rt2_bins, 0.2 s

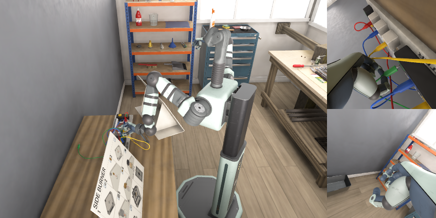R 491 -623 1180, 33 25 -91, 90 -37 22, 11, tips 15 23 91, 15 56 92, 5 37 62, -9 33 55. L 489 346 943, 62 72 -31, -77 63 -10, 0, tips 14 -30 90, 16 -45 91, 5 -38 53, -9 -37 47. Base. Camera -336 1129 1839, 46 -70 -55, -84 -54 -1

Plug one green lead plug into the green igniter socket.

0 128 128 128 128 128 128 221 128 128 128 128 128 128 128 128 128 128 128 128 128 128 128 128 128 128 255 128 126 127 129 129 127 128 128 128 128 128 128 128 128 128
